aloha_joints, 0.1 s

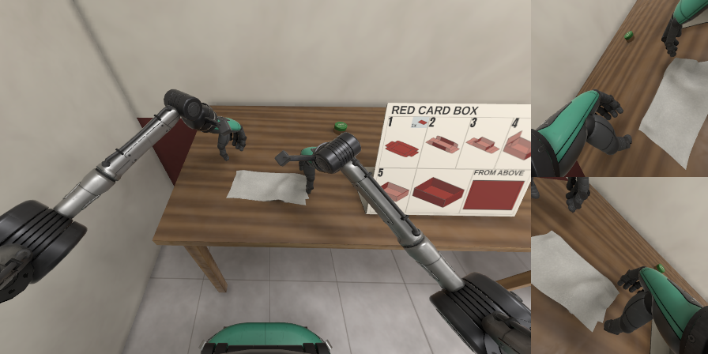R joints 30 25 -33 112 13 -85 35, 522 -120 863, 3 -2 -100, 100 5 2, 73, tips 15 2 125, 21 90 126, 4 90 125, -12 90 122, -28 86 109. L joints 56 30 -45 85 54 -69 -1, 602 100 894, -1 0 -100, -79 61 1, 45, tips 15 -17 124, 21 -77 126, 4 -76 125, -12 -78 122, -27 -79 109. Torso joints 256. Base. Head 0 42. Camera 132 0 1306, 66 0 -75, 0 -100 0
[0.984, 0.519, -0.791, 1.487, 0.942, -1.198, -0.023, 0.47, 0.015, -0.017, 0.124, 0.021, -0.077, 0.126, 0.004, -0.076, 0.125, -0.012, -0.078, 0.122, -0.027, -0.079, 0.109, 0.532, 0.440, -0.573, 1.949, 0.223, -1.486, 0.613, 0.76, 0.015, 0.002, 0.125, 0.021, 0.090, 0.126, 0.004, 0.090, 0.125, -0.012, 0.090, 0.122, -0.028, 0.086, 0.109, 0.256, 0.000, 0.000, 0.000, -0.001, 0.734]

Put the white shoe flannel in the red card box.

[0.993, 0.514, -0.788, 1.462, 0.990, -1.198, -0.105, 0.47, 0.015, -0.016, 0.124, 0.021, -0.077, 0.126, 0.003, -0.076, 0.125, -0.012, -0.078, 0.122, -0.027, -0.079, 0.109, 0.519, 0.471, -0.565, 1.979, 0.276, -1.452, 0.554, 0.56, 0.015, 0.012, 0.125, 0.021, 0.079, 0.126, 0.004, 0.078, 0.125, -0.012, 0.078, 0.122, -0.027, 0.080, 0.109, 0.256, 0.000, 0.000, 0.000, -0.003, 0.734]
